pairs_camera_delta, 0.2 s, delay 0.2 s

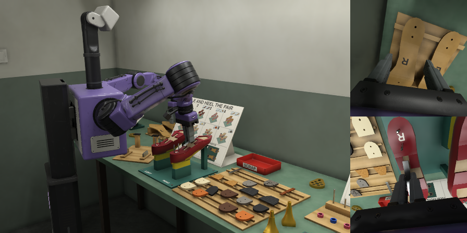R 63 96 1533, 16 93 32, -62 -16 77, 11. L 7 25 2188, 2 97 23, -71 18 -68, 68. Base. Camera 621, -3 -97 -23

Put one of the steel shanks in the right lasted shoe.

R: position x=-1 y=+7 z=+2 rotation rx=+0.2 ry=-0.2 rz=+0.1 grip=-3 | L: position x=+0 y=+0 z=+0 | base forward=+0 left=+0 turn_left=+0.0
